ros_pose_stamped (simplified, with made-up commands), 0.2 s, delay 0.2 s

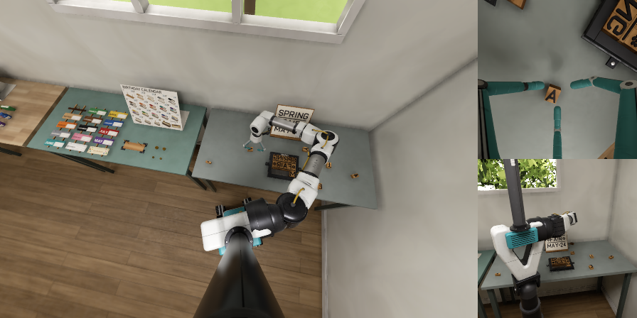R 502 -251 47, -1 0 -100, -90 43 1, 57, tips 0 -35 179, 30 18 180, -31 18 180. Base. Camera 34 -23 1122, 35 -8 -93, -24 -97 0
pose: {position: {x: 0.5021, y: -0.2509, z: 0.0470}, orientation: {x: 0.535, y: -0.845, z: 0.000, w: 0.005}}
gripper: {position: 0.0573}
thumb: {thumb_x: 0.0000, thumb_y: -0.0348, thumb_z: 0.1795}
index: {index_x: 0.0302, index_y: 0.0177, index_z: 0.1796}
middle: {middle_x: -0.0305, middle_y: 0.0178, middle_z: 0.1797}
base: {forward: 0.0000, left: 0.0000, turn_left: 0.000}

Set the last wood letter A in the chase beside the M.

pose: {position: {x: 0.5267, y: -0.2288, z: 0.0384}, orientation: {x: 0.598, y: -0.801, z: 0.003, w: 0.002}}
gripper: {position: 0.0571}
thumb: {thumb_x: 0.0000, thumb_y: -0.0348, thumb_z: 0.1792}
index: {index_x: 0.0301, index_y: 0.0177, index_z: 0.1796}
middle: {middle_x: -0.0308, middle_y: 0.0178, middle_z: 0.1792}
base: {forward: 0.0001, left: 0.0000, turn_left: 0.000}
